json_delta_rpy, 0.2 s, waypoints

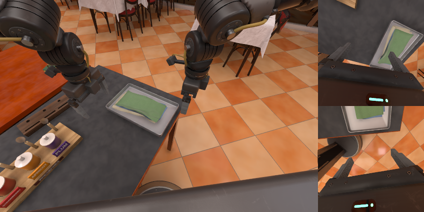R 430 -156 209, 2 0 -100, 88 -47 1, 110. L 453 183 209, 2 -1 -100, 88 -48 2, 110. Base. Head -7 53. Camera 124 -9 586, 60 -7 -80, -12 -99 0

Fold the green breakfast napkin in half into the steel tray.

{"right": {"position": {"x": -0.7, "y": -3.9, "z": 2.9}, "rotation": {"roll": 0.3, "pitch": 0.5, "yaw": 0.1}}, "left": {"position": {"x": -2.6, "y": 0.4, "z": 2.7}, "rotation": {"roll": 0.5, "pitch": 0.7, "yaw": 0.0}}}
